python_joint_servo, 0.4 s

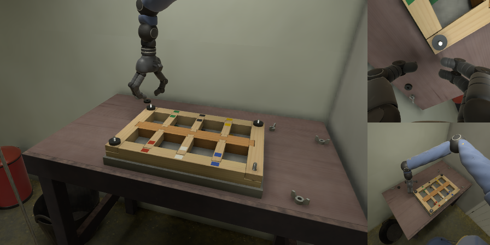R joints 88 39 -114 92 -64 -2 8, 785 -272 109, 0 2 -100, -70 71 1, 47, tips 0 -36 159, 15 34 160, -15 34 160. Torso joints 918. Base. Camera -218 -532 499, 89 10 -45, 12 -99 3
arm.servo_j([1.537, 0.685, -1.987, 1.610, -1.122, -0.040, 0.143])
arm.gripper.move(0.047)
arm.move_thumb(0.000, -0.036, 0.159)
arm.move_index(0.015, 0.034, 0.160)
arm.move_middle(-0.015, 0.034, 0.160)
torso.move(0.918)
base.move(0.000, 0.000, 0.000)

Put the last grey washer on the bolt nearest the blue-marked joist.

arm.servo_j([1.512, 0.552, -1.950, 1.358, -1.121, 0.019, 0.258])
arm.move_thumb(0.000, -0.037, 0.159)
arm.move_index(0.015, 0.033, 0.160)
arm.move_middle(-0.015, 0.033, 0.160)
torso.move(0.919)
